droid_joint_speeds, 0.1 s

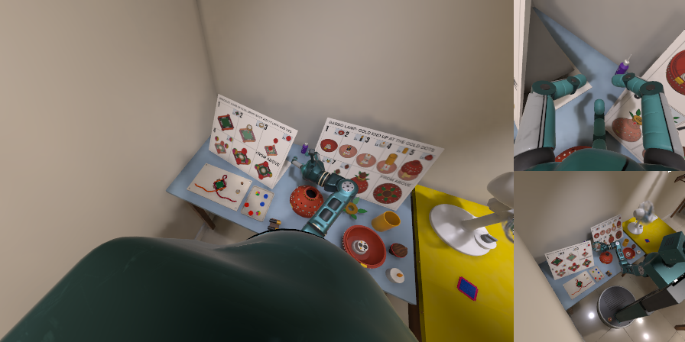R joints 15 19 83 81 -94 45, 600 81 866, 68 56 -47, 47 -83 -29, 45, tips 0 -31 153, 26 15 153, -27 16 152. Torso joints 605. Base. Camera 92 34 1487, 48 27 -84, 48 -87 0

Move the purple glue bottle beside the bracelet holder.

[-0.20, 0.33, -0.73, -0.17, -0.04, -0.38, 0.69, 0.000, 0.000, 0.000, 0.000, 0.000, 0.000, 0.000, 0.000, 0.000, 0.000, 0.000, 0.000, 0.00]
